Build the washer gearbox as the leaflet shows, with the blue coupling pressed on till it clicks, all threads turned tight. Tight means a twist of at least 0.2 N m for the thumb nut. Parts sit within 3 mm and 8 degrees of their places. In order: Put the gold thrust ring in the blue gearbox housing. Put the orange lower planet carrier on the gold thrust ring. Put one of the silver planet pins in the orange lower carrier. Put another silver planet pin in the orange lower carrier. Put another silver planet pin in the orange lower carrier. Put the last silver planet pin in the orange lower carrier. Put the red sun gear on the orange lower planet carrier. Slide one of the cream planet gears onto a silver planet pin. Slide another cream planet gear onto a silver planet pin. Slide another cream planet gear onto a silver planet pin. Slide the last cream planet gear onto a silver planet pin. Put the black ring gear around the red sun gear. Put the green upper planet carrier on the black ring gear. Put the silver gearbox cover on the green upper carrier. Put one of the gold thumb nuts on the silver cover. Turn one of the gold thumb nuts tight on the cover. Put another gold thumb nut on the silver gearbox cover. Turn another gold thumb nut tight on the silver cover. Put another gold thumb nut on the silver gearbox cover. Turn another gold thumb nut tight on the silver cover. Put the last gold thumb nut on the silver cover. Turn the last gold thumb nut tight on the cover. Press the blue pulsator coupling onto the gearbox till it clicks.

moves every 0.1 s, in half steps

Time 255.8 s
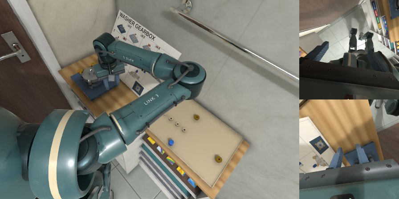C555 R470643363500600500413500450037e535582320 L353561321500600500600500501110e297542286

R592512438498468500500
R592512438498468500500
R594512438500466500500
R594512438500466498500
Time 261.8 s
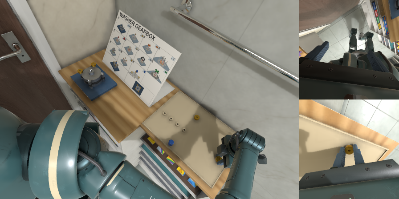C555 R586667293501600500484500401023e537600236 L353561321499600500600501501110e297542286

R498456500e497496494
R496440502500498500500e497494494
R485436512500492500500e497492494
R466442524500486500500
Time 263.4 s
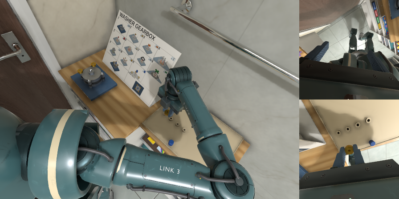C555 R528646336501600500565499424023e547593261 L353561321499600500600501501110e297541286

R411488568500460502500
R411488568500462500500
R409488570500462500500
R409490570500462502500
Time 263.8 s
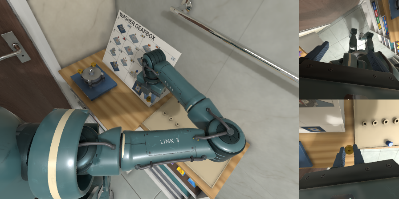C555 R511644348501600500582499442023e549588284 L353561321499600500600501501110e297541286

R409490570502460502500
R411490568502460500500
R411488568500462500500
R409488568500462502500e450478604
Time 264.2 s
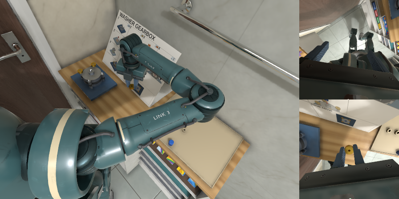C555 R490641365500600500596500472023e542585307 L353561321499600500600501501110e297541286

R411490568500460502500e444478596
R409490570502460500500e437486593
R409494568500462500500e429490590
R410498566500462500500
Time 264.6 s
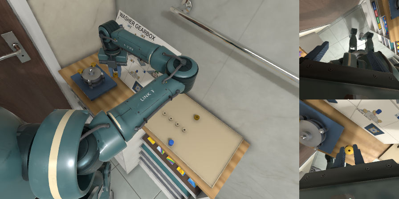C555 R473640377500600500600500497023e529581328 L353561321499600500600501501110e297542286

R411498568500460500500
R416502563502464502500
R435518549502472502500
R457536535502482500500
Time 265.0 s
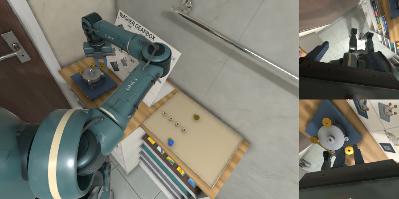C555 R454642391500600500597500524023e512582341 L353561321499600500600501501110e297542286

R482538518500490500500
R494528505
R502514500
R502506500
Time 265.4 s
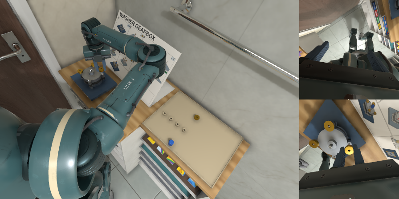C555 R453647392500600499596500527023e509585344 L353561321499600500600501501110e297542286

hold
hold
R500500500502502500500
R498500500504500500500
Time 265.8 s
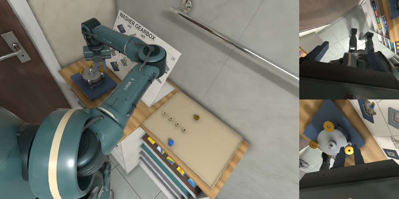C555 R453648392500600500596500526023e509585343 L353561321499600500600501501110e297542286

R498506500
R500510500
R500512500
R500510500
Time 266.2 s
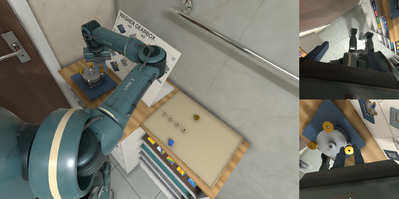C555 R453650392500600501596499527023e509586343 L353561321499600500600501501110e297542286

R500508500
R500508500
hold
hold
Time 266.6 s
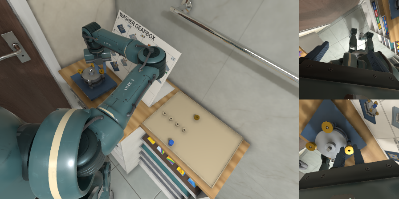C555 R453651392500600501596500527023e509587343 L353561321500600500600500501110e297542286

hold
R500502500
R500504500
R500506500
R500506500
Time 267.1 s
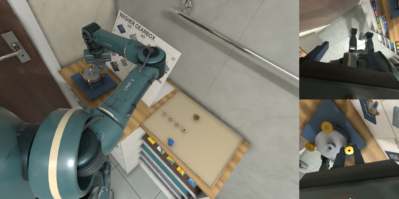C555 R453652392500600501596499527023e509587344 L353561321500600500600500501110e297542286

hold
R500502500500508498500
R500502500500546500500
R500502500500588500500
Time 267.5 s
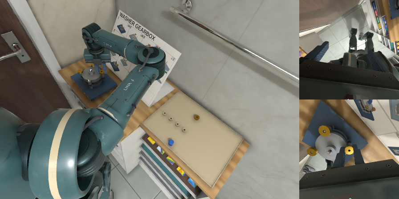C555 R453652393500600501599499514023e509587344 L353561321499600500600501501110e297542286

R500502500500608500500
R500502500500612502500e500496500
R500502500500614502500
R498502500500612502500
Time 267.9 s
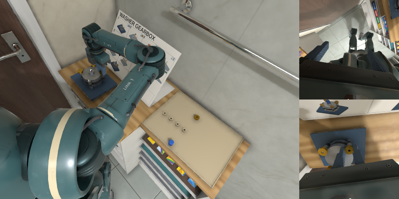C555 R453652392501600501578500438023e509587344 L353561321499600500600501501110e297541286

R498502500502612502500
R498502502502614502500
R496502502502614504500e500496500
R496502502502612504500
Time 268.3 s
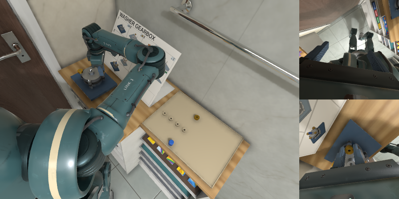C555 R453652392501600500497500400023e509586344 L353561321499600500600501501110e297542286

R496502502502612502500
R496502504502614502500
R496502504504614502500
R497502506504612502500
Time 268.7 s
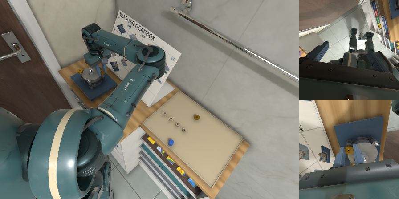C555 R453652392501600500425501434023e509586344 L353561321499600500600501501110e297542286

R497502506504612502500e500496500
R499502506504614502500
R499502506504614502500
R499500506502614502500
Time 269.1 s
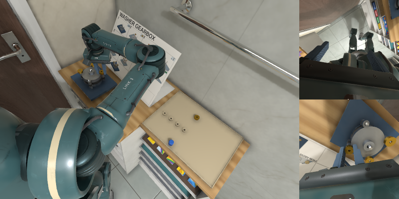C555 R453652392501600501401501510023e509586344 L353561321500600500600500501110e297541286

R499500508502612502500e498492500
R501500508504614502500
R501500506504612502500
R501500506502612502500
